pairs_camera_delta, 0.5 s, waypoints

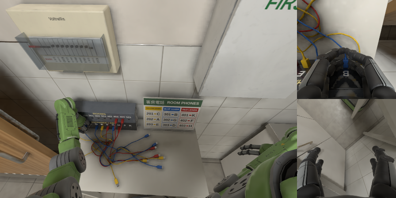R 535 307 632, 0 66 75, -72 -52 46, 126, tips 18 -74 147, 18 74 147, -18 74 147, -18 -74 147. L -428 202 848, 0 66 75, -100 -6 6, 0, tips 18 0 145, 18 -9 147, -18 -14 146, -18 10 146. Base. Camera 1657, 0 -66 -75

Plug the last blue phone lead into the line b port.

R: position x=+0 y=+0 z=-1 | L: position x=+0 y=+1 z=-1 grip=+23 thumb thumb_x=+1 thumb_y=+18 thumb_z=+1 index index_x=+0 index_y=-12 index_z=+0 middle middle_x=+0 middle_y=-6 middle_z=+1 ring ring_x=+0 ring_y=+9 ring_z=+1 | base forward=+0 left=+0 turn_left=+0.0
